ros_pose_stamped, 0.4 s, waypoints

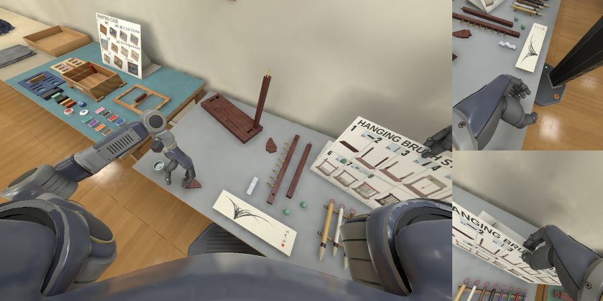R 344 -620 278, -19 19 -96, 72 -64 -27, 0, tips 15 41 124, 24 55 125, 7 55 125, -10 43 56, -22 42 51. L 303 178 139, -57 31 -76, -6 91 41, 43, tips 15 -18 124, 21 -76 125, 4 -76 125, -13 -77 122, -28 -79 109. Base. Head 0 57. Camera 102 -1 674, 54 0 -84, 0 -100 0
right_pose: {position: {x: 0.3444, y: -0.6198, z: 0.2779}, orientation: {x: -0.903, y: -0.406, z: 0.050, w: 0.129}}
right_gripper: {position: 0.0000}
right_thumb: {thumb_x: 0.0152, thumb_y: 0.0413, thumb_z: 0.1235}
right_index: {index_x: 0.0238, index_y: 0.0545, index_z: 0.1250}
right_middle: {middle_x: 0.0067, middle_y: 0.0546, middle_z: 0.1250}
right_ring: {ring_x: -0.0099, ring_y: 0.0427, ring_z: 0.0555}
right_little: {little_x: -0.0219, little_y: 0.0421, little_z: 0.0508}
left_pose: {position: {x: 0.3035, y: 0.1784, z: 0.1388}, orientation: {x: 0.090, y: -0.934, z: -0.194, w: 0.287}}
left_gripper: {position: 0.0432}
left_thumb: {thumb_x: 0.0154, thumb_y: -0.0178, thumb_z: 0.1244}
left_index: {index_x: 0.0211, index_y: -0.0760, index_z: 0.1251}
left_middle: {middle_x: 0.0035, middle_y: -0.0760, middle_z: 0.1253}
left_ring: {ring_x: -0.0127, ring_y: -0.0770, ring_z: 0.1217}
left_little: {little_x: -0.0276, little_y: -0.0787, little_z: 0.1093}
base: {forward: 0.0000, left: 0.0000, turn_left: 0.000}
head: {pan: -0.001, tilt: 1.001}

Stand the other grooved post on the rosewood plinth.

right_pose: {position: {x: 0.3607, y: -0.6341, z: 0.2705}, orientation: {x: -0.898, y: -0.403, z: 0.066, w: 0.164}}
right_gripper: {position: 0.0005}
right_thumb: {thumb_x: 0.0162, thumb_y: 0.0545, thumb_z: 0.1185}
right_index: {index_x: 0.0221, index_y: 0.0477, index_z: 0.1227}
right_middle: {middle_x: 0.0054, middle_y: 0.0478, middle_z: 0.1219}
right_ring: {ring_x: -0.0100, ring_y: 0.0425, ring_z: 0.0557}
right_little: {little_x: -0.0214, little_y: 0.0416, little_z: 0.0512}
left_pose: {position: {x: 0.3036, y: 0.1783, z: 0.1388}, orientation: {x: 0.090, y: -0.934, z: -0.194, w: 0.287}}
left_gripper: {position: 0.0434}
left_thumb: {thumb_x: 0.0155, thumb_y: -0.0176, thumb_z: 0.1244}
left_ring: {ring_x: -0.0127, ring_y: -0.0773, ring_z: 0.1217}
left_little: {little_x: -0.0276, little_y: -0.0784, little_z: 0.1092}
base: {forward: 0.0000, left: -0.0001, turn_left: 0.000}
head: {pan: 0.000, tilt: 0.998}
